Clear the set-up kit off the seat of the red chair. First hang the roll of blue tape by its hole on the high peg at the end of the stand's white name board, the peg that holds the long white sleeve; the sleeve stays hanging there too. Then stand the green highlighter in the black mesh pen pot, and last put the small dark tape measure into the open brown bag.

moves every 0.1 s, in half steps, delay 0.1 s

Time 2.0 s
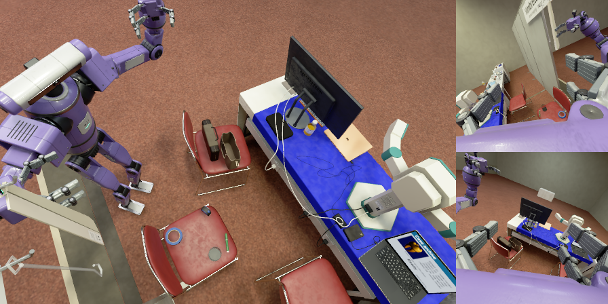C562 R407661318571520568570491429128e318720276 L445661469521507402403513480128e420740531

hold
R504508498e510510498 L504508498
R510524498500500502500e530532494 L510524498500500502500e498518508
R514542496502500504500e548556490 L514540498500500504500e498534512
R510550498e552572490 L510550498e504544508
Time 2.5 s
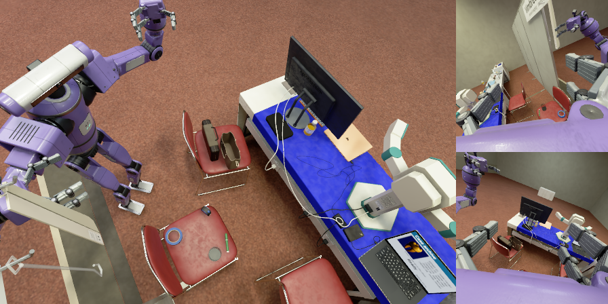C562 R409667317571521567570493429128e323727275 L447667468521508403403511480128e419745532

R500552500e546576492 L500552498500500500500e506552504
R494544502e540564492 L494544500e508546504
R494536502e536554492 L492536502e510540504
R496536502e534550494 L494536502e510538504
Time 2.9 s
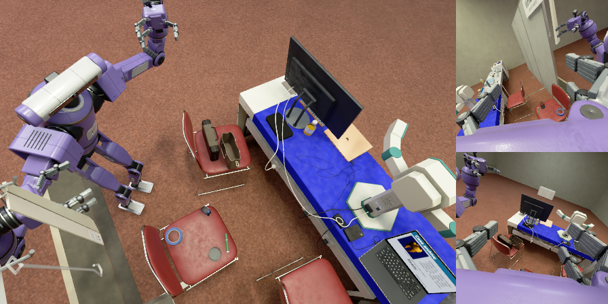C562 R409677317571521567570493429128e332742273 L447677468521508403403511480128e421756533

R496536502e532550494 L496538500500502498500e510540502
R494534502e530548494 L496534500e510538502
R494532502498498498500e530546494 L494532502e508536502
R492524502e530536494 L492524502498500498500e508530502
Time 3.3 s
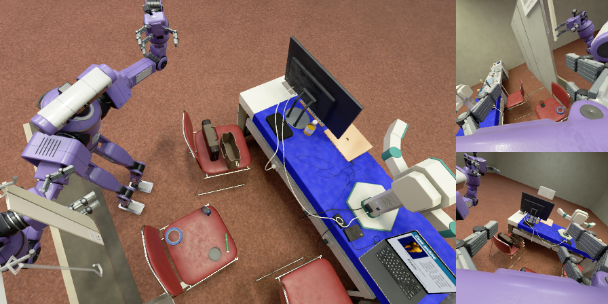C562 R408686318571521567570492429128e339753272 L446686468521508403403511480128e423764533

R494510502500500498500e524522496 L492510502e506516504
R496500502e512506498
Re506500500
hold
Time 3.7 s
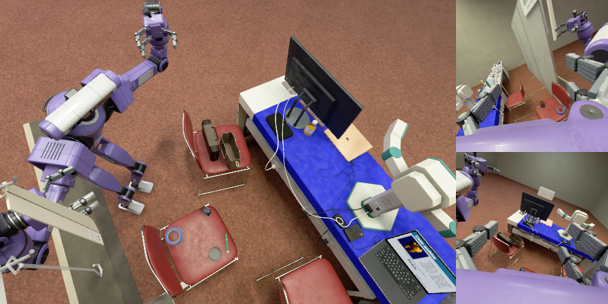C562 R407686318571520567570491429128e343756271 L444686469521507402403512480128e423766534

hold
hold
Re494502500 L500500500
Re480494502
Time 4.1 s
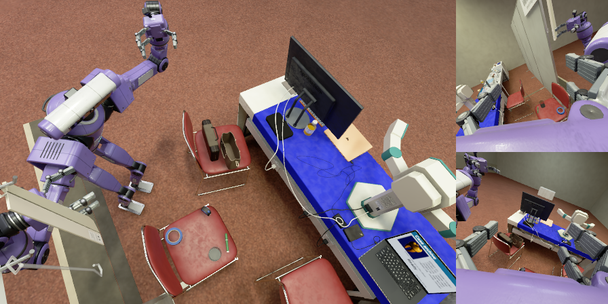C562 R407687318571520567570491429128e342756271 L445687469521507402403512480128e424766534

Re474494502
R500502500500500500460e478496502
R506518504500500500460e480510504
R514542514500500500460
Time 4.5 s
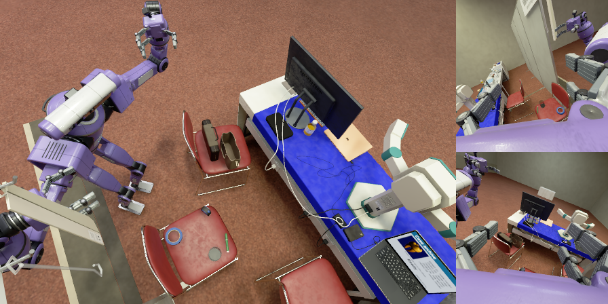C562 R407688318571520567570491429128e337755272 L444686469521507402403512480128e423766534

R524576524
R532602530
R542612534500500498460
R554612532502502496460
